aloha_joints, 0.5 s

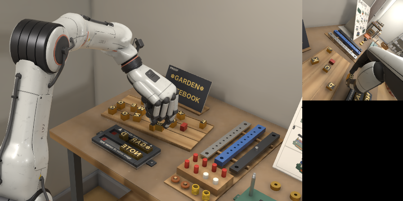R joints -19 18 97 -67 90 88, 616 40 78, 3 -4 -100, 17 -98 4, 8, tips 22 45 176, 22 85 178, 9 64 89, -14 60 80, -31 60 72. Torso joints 380. Base. Camera -347 -662 870, 68 52 -52, 62 -78 3
[-0.337, 0.316, 1.700, -1.171, 1.567, 1.534, 0.06, 0.022, 0.045, 0.176, 0.022, 0.085, 0.178, 0.009, 0.064, 0.089, -0.014, 0.060, 0.080, -0.031, 0.060, 0.072, 0.380, 0.000, 0.000, 0.000]

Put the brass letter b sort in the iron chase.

[-0.323, 0.515, 1.419, -1.152, 2.278, 1.820, 0.00, 0.023, 0.057, 0.173, 0.024, 0.074, 0.175, 0.009, 0.064, 0.089, -0.014, 0.060, 0.079, -0.031, 0.060, 0.072, 0.380, 0.000, 0.000, 0.000]
